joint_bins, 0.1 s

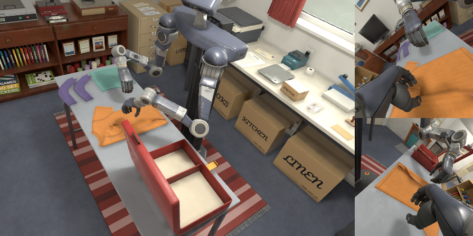R joints 72 18 -55 110 61 -115 -74, 338 -210 112, 1 3 -100, 8 100 3, 32, tips 15 24 124, 21 70 125, 4 70 125, -12 70 121, -27 72 109. L joints 39 43 -77 101 60 -71 -25, 415 6 116, 0 -3 -100, -27 96 -3, 33, tips 15 -23 124, 21 -71 125, 4 -71 125, -13 -72 122, -28 -73 109. Torso joints 576. Base. Camera 932 960 1120, -49 -54 -68, -81 56 13

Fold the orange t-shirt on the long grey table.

155 127 103 133 131 128 123 66 129 131 127 128 126 128 128 126 128 128 128 128 128 128 128 116 132 134 116 128 134 131 89 128 128 128 128 128 128 128 128 128 128 128 128 128 128 128 127 128 128 128
